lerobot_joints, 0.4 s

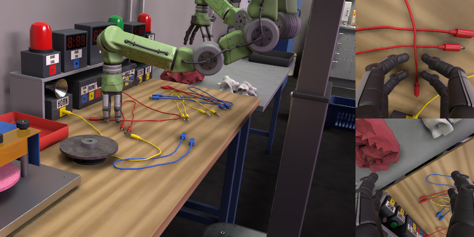R joints 29 -16 93 41 109 160 -70, 442 -399 189, 0 0 -100, -87 50 0, 126, tips 18 -74 147, 18 74 147, -18 74 147, -18 -74 147. L joints 15 -8 55 54 133 130 52, 485 307 17, -5 -2 -100, -42 91 0, 21, tips 18 19 146, 18 -18 146, -18 -20 146, -18 20 146. Torso joints 756. Base. Camera -148 1423 461, 32 -89 -32, -93 -37 9
{"right_j1.pos": 29.2, "right_j2.pos": -16.4, "right_j3.pos": 92.5, "right_j4.pos": 40.9, "right_j5.pos": 109.2, "right_j6.pos": 160.0, "right_j7.pos": -69.8, "right_grip.pos": 100, "right_thumb_x.pos": 18.4, "right_thumb_y.pos": -73.8, "right_thumb_z.pos": 146.7, "right_index_x.pos": 18.4, "right_index_y.pos": 73.7, "right_index_z.pos": 146.7, "right_middle_x.pos": -18.4, "right_middle_y.pos": 73.7, "right_middle_z.pos": 146.7, "right_ring_x.pos": -18.4, "right_ring_y.pos": -73.7, "right_ring_z.pos": 146.7, "left_j1.pos": 15.4, "left_j2.pos": -8.4, "left_j3.pos": 55.5, "left_j4.pos": 53.7, "left_j5.pos": 133.3, "left_j6.pos": 130.2, "left_j7.pos": 52.4, "left_grip.pos": 16, "left_thumb_x.pos": 18.4, "left_thumb_y.pos": 18.8, "left_thumb_z.pos": 146.2, "left_index_x.pos": 18.4, "left_index_y.pos": -17.9, "left_index_z.pos": 146.0, "left_middle_x.pos": -18.4, "left_middle_y.pos": -19.7, "left_middle_z.pos": 146.2, "left_ring_x.pos": -18.4, "left_ring_y.pos": 19.6, "left_ring_z.pos": 146.2, "t1.pos": 756.0, "forward.pos": 0.0, "left.pos": 0.0, "turn_left.pos": 0.0}

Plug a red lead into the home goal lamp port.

{"right_j1.pos": 29.2, "right_j2.pos": -16.4, "right_j3.pos": 92.5, "right_j4.pos": 40.9, "right_j5.pos": 109.2, "right_j6.pos": 160.0, "right_j7.pos": -69.8, "right_grip.pos": 100, "right_thumb_x.pos": 18.4, "right_thumb_y.pos": -73.8, "right_thumb_z.pos": 146.7, "right_index_x.pos": 18.4, "right_index_y.pos": 73.6, "right_index_z.pos": 146.7, "right_middle_x.pos": -18.4, "right_middle_y.pos": 73.6, "right_middle_z.pos": 146.7, "right_ring_x.pos": -18.4, "right_ring_y.pos": -73.6, "right_ring_z.pos": 146.7, "left_j1.pos": 15.4, "left_j2.pos": -8.6, "left_j3.pos": 56.1, "left_j4.pos": 53.7, "left_j5.pos": 132.8, "left_j6.pos": 130.9, "left_j7.pos": 52.0, "left_grip.pos": 18, "left_thumb_x.pos": 18.4, "left_thumb_y.pos": 19.7, "left_thumb_z.pos": 146.2, "left_index_x.pos": 18.4, "left_index_y.pos": -18.7, "left_index_z.pos": 146.4, "left_middle_x.pos": -18.4, "left_middle_y.pos": -20.0, "left_middle_z.pos": 146.3, "left_ring_x.pos": -18.4, "left_ring_y.pos": 19.8, "left_ring_z.pos": 146.1, "t1.pos": 756.0, "forward.pos": 0.2, "left.pos": 0.0, "turn_left.pos": 0.0}
